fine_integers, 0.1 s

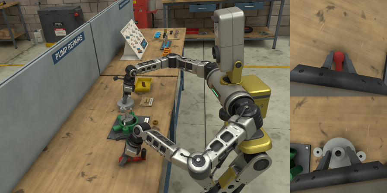R 566 -369 894, 33 0 -94, 0 -100 0, 51. L 598 135 866, 52 -5 -85, -15 -99 -3, 31. Base. Camera 517 1006 1725, -5 -86 -51, -99 11 -8
56596,-36892,89420,30973,-57,5243,5067,59841,13520,86639,30005,-2466,8547,3075,0,0,0

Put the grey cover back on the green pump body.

56592,-36991,89420,30968,-62,5262,1067,59829,13530,86648,30017,-2461,8511,2076,5,-1,0
